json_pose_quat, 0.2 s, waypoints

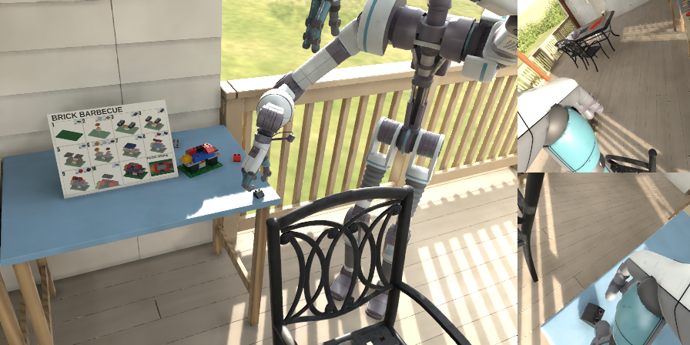R 512 -377 828, -20 6 -98, 96 -20 -21, 22, tips 24 29 133, 25 88 135, 9 54 93. L 683 -128 1478, 0 0 -100, -100 0 0, 119, tips 21 14 152, 30 -130 154, 6 -130 154. Base. Camera 1707 310 1803, -72 -41 -56, -53 84 7
{"right": {"position": [0.512, -0.377, 0.828], "rotation": [0.089, -0.773, -0.626, 0.059], "gripper": 0.022, "thumb": [0.024, 0.029, 0.133], "index": [0.025, 0.088, 0.135], "middle": [0.009, 0.054, 0.093]}, "left": {"position": [0.683, -0.128, 1.478], "rotation": [0.001, 0.707, -0.707, 0.002], "gripper": 0.119, "thumb": [0.021, 0.014, 0.152], "index": [0.030, -0.130, 0.154], "middle": [0.006, -0.130, 0.154]}, "base": [0.000, 0.000, 0.000]}

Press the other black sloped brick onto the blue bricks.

{"right": {"position": [0.512, -0.377, 0.816]}, "left": {"position": [0.683, -0.127, 1.478]}}
